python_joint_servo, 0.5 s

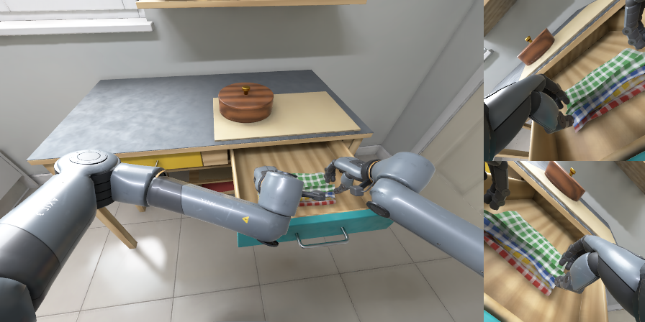R joints -4 72 -12 132 41 -53 36, 510 -286 738, 10 2 -99, 97 23 11, 23, tips 17 27 124, 25 66 124, 6 67 125, -13 40 66. L joints 72 29 -87 118 28 -97 111, 481 -80 737, 12 1 -99, -99 -10 -12, 23, tips 17 -27 123, 25 -67 125, 6 -67 124, -13 -40 67. Torso joints 461. Base. Head 0 45. Camera 131 -1 1219, 71 0 -71, 0 -100 0
right.servo_j([-0.078, 1.253, -0.215, 2.304, 0.724, -0.929, 0.637])
right.gripper.move(0.023)
right.move_thumb(0.017, 0.027, 0.124)
right.move_index(0.025, 0.066, 0.124)
right.move_middle(0.006, 0.067, 0.125)
right.move_ring(-0.013, 0.040, 0.066)
left.servo_j([1.249, 0.508, -1.514, 2.054, 0.496, -1.687, 1.937])
left.gripper.move(0.023)
left.move_thumb(0.017, -0.027, 0.123)
left.move_index(0.025, -0.067, 0.125)
left.move_middle(0.006, -0.067, 0.124)
left.move_ring(-0.013, -0.040, 0.067)
torso.move(0.461)
base.move(0.000, 0.000, 0.000)
head.move(-0.002, 0.785)

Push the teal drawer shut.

right.servo_j([0.018, 1.308, -0.182, 2.321, 0.856, -1.036, 0.657])
right.move_middle(0.006, 0.066, 0.124)
right.move_ring(-0.013, 0.041, 0.066)
left.servo_j([1.300, 0.549, -1.421, 2.077, 0.621, -1.690, 1.864])
left.move_index(0.026, -0.068, 0.124)
head.move(0.000, 0.785)
